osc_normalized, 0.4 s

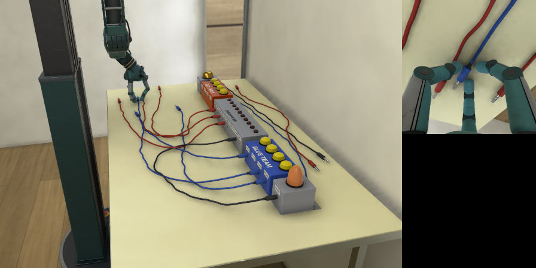R 131 321 796, 0 0 -100, -100 0 0, 27, tips 0 -22 153, 19 11 153, -19 11 152. Base. Camera 123 -1321 1417, 17 88 -45, 98 -19 -1

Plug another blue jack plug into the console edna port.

[0.000, 0.000, 0.000, 0.000, 0.000, 0.000, 0.84, 0.000, 0.029, 0.000, -0.037, -0.021, 0.001, 0.029, -0.017, 0.001, 0.000, 0.000, 0.000]
